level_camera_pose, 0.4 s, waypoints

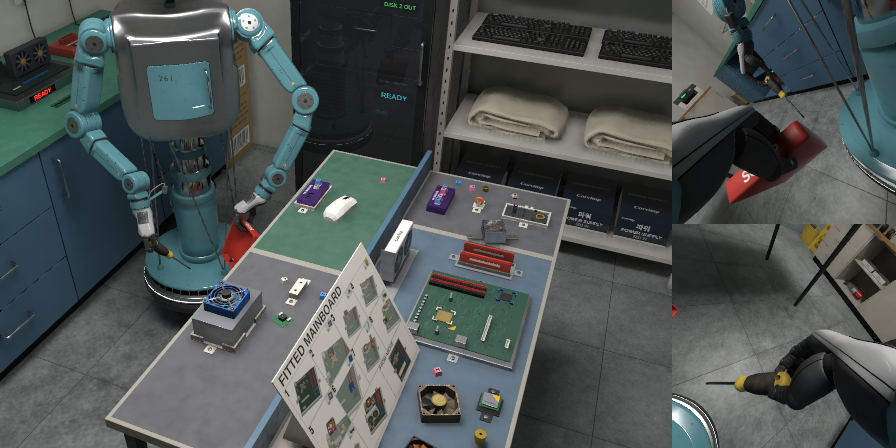R -599 1417 1876, 8 97 24, 13 23 -96, 19, tips 14 28 124, 21 61 125, 3 63 124. L -313 1435 2002, -10 99 -5, 85 11 51, 0, tips 15 -36 123, 20 -51 124, 4 -51 125. Base. Camera 1987, 1 58 82, 100 -1 0
R350854719508597524513523404019t500500500i500500500m500500500 L422859751490599495585511551000t500500500i500500500m500500500 B500500500

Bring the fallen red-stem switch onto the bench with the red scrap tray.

R350854719508597524513523404004t505538483i499474487m501490496 Lt502478491i500509496m501508496 B539459648
